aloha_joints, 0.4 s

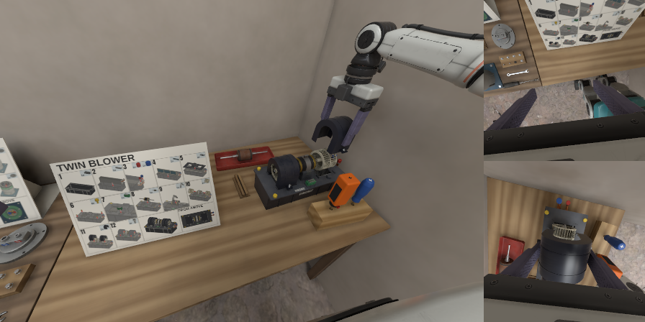R joints 114 53 -108 65 102 -97 94, 530 -442 265, -1 0 -100, -99 -12 1, 97. L joints 149 65 -113 112 -56 110 -132, 330 320 388, 0 0 -100, 0 -100 0, 128. Torso joints 406. Base. Camera 151 -21 562, 72 -19 -67, -25 -97 0
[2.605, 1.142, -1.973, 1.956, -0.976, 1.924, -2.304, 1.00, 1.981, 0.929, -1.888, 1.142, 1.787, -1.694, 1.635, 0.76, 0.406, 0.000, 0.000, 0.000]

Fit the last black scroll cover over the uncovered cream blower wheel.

[2.605, 1.142, -1.974, 1.955, -0.976, 1.924, -2.305, 1.00, 1.928, 0.934, -1.890, 1.125, 1.768, -1.636, 1.662, 0.68, 0.406, 0.000, 0.000, 0.000]
